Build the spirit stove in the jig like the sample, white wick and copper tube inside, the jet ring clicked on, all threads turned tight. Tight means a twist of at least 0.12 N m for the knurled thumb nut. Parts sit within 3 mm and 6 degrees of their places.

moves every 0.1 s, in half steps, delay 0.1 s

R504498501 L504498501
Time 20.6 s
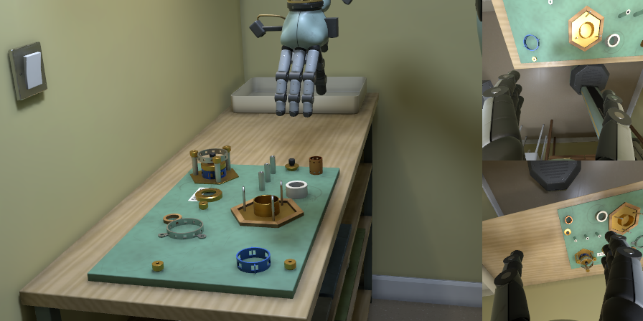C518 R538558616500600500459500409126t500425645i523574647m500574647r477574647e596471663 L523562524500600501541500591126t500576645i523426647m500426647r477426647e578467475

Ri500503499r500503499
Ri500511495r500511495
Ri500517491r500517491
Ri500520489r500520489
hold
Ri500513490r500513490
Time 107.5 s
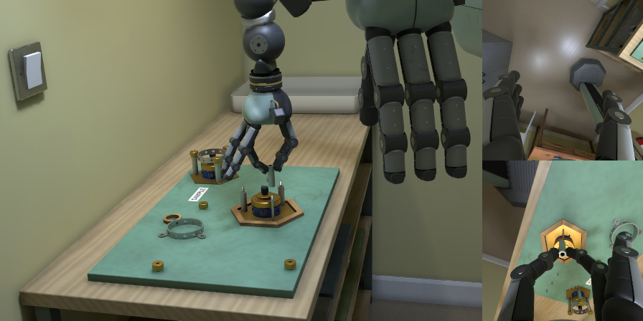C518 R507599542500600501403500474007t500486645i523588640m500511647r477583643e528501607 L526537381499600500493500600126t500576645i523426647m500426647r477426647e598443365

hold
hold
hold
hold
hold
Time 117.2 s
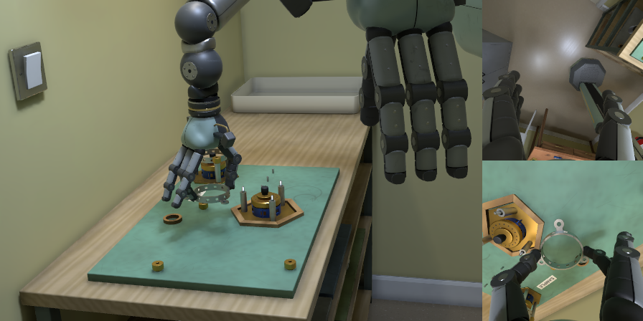C518 R480607543499600500416499446066t500456645i523589640m500539647r477582643e520503597 L526537382499600501493499600126t500576645i523426647m500426647r477426647e598443364

R597490538500536497500e550494561
R586502533500530500500 Le496500504
R559514523500520500500
R529520512501510499500
R513518506
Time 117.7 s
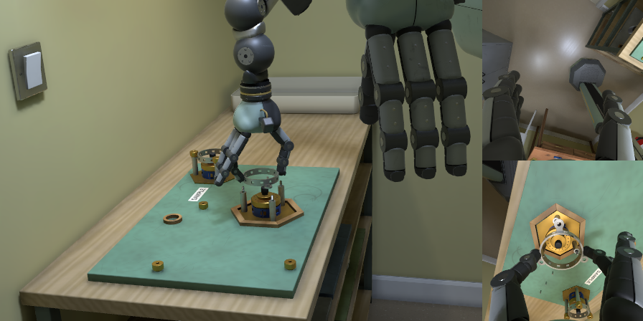C518 R503605552499600500403499474066t500456645i523589640m500539647r477578645e533503612 L526536382499600500493500600126t500576645i523426647m500426647r477426647e598443365

hold
R501500499
hold
hold
hold
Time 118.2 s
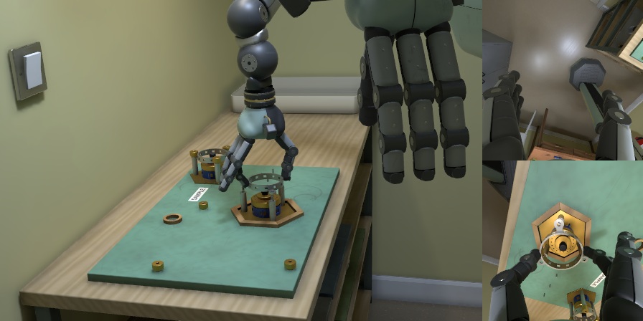C518 R504608553500600501403500475066t500456645i523589640m500539647r477578645e533504612 L526537382499600500493500600126t500576645i523426647m500426647r477426647e598443365

R500498500
hold
R500500500
R500502500
R501506501
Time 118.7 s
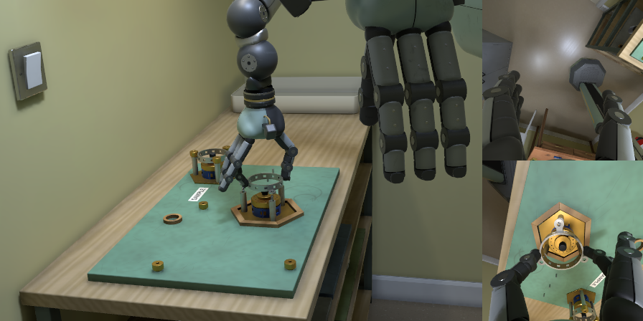C518 R504608553500600501403500475066t500456645i523589640m500539647r477578645e533504612 L526537382499600500493500600126t500576645i523426647m500426647r477426647e598443365

R501506501
R503508500
R503508500
R501504501
hold
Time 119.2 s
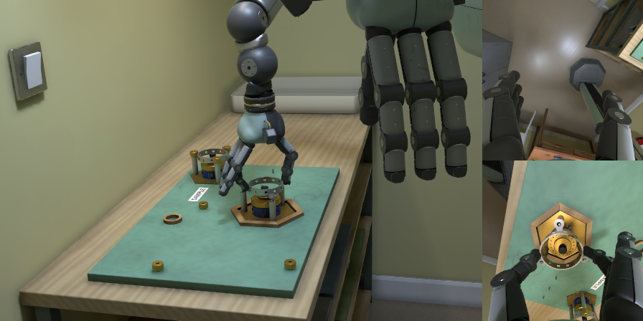C518 R504610553500600501403500475066t500456645i523589640m500539647r477578645e532505611 L526537382499600500493500600126t500576645i523426647m500426647r477426647e598443365

hold
R503502500
R503504500
R501506501
R501506501
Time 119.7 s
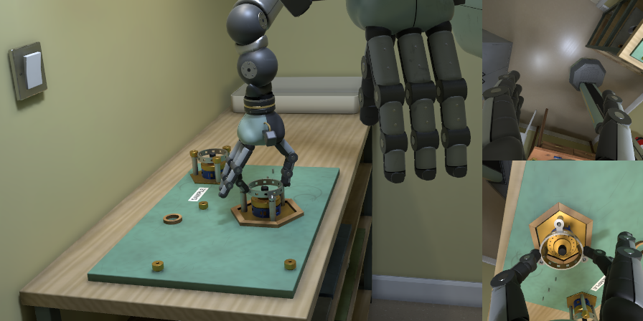C518 R504611553500600501403500475066t500456645i523589640m500539647r477578645e532506611 L526537382499600500493500600126t500576645i523426647m500426647r477426647e598443365

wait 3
Rt500506500m500491499
Rt500499500m500499500
R503500500m500501500
Rt500499500
Rm500501500
Rt500499500m500501500
Rt500495500i500501499m500505500r500502499
Rt500494500i500507495m500508500r500513493
Rt500496500i500508494m500506500r500516490
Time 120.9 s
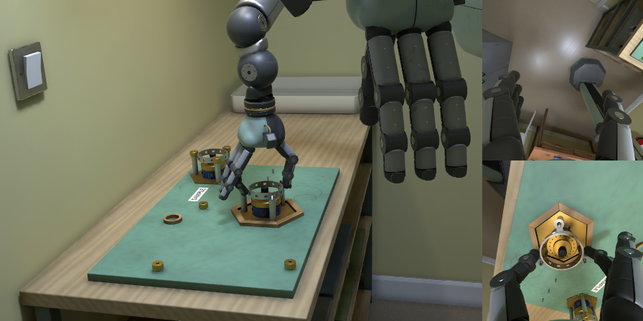C518 R504612553500600501403500475071t500453645i523589640m500542647r477579645e532506611 L526537382499600500493500600126t500576645i523426647m500426647r477426647e598443365

Rt500499500i500509493m500503500r500517489
Rt500501500r500513491
Ri500507494r500509493
Ri500507494r500506495
hold
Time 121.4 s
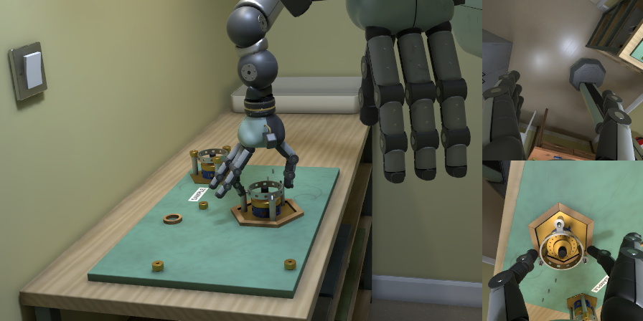C518 R504612553500600501403500475080t500450645i523598633m500548647r477600631e532506611 L526537382499600500493500600126t500576645i523426647m500426647r477426647e598443365

Rr500504496
R501488501
R501472501
R492462503499490501500r500503498
R475462510499472501500
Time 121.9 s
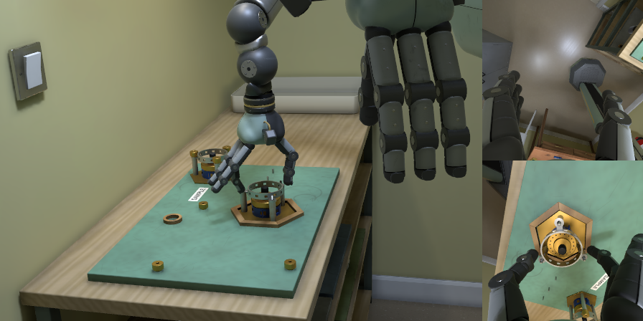C518 R504609553500600501403500475079t500450645i523602629m500548647r477600632e532505612 L526537382499600500493500600126t500576645i523426647m500426647r477426647e598443365

R453474520500446500500r500503497
R432496528501422499500r500501499
R420512530500404497500r500501499e473492473
R418522532499394499500e468492469
R421528532499394501500e468496466
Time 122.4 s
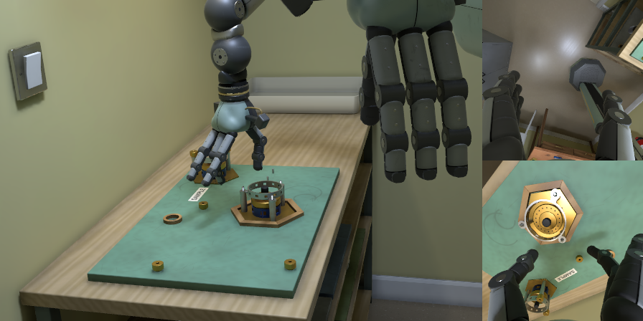C518 R490606558501600500431501427079t500450645i523602629m500548647r477602629e530501610 L526537382499600500493500600126t500576645i523426647m500426647r477426647e598443365

R428538530500400503500
R445544523500420503500
R468540515500450500500
R488528508500474500500
R499512501
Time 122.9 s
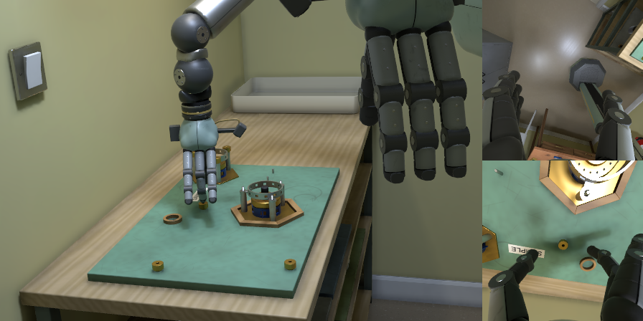C518 R472616565500600500503500400079t500450645i523602629m500548647r477603629e523503601 L526537382499600500493500600126t500576645i523426647m500426647r477426647e598442365

R503502500500498503500
R503498500
hold
R503502500t500503500m500497500
R503512497t500506500m500494500
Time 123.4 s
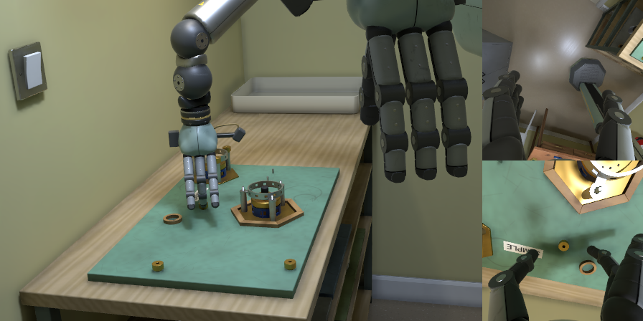C518 R472618565500600500507500400079t500450645i523602629m500548647r477603629e523504601 L526537382499600500493500600126t500576645i523426647m500426647r477426647e598442365

R503520497t500509500m500490500
R503522500t500510500m500489500
R503516500t500508500m500488500
R503508500t500508500m500488500
Rt500509500m500488500
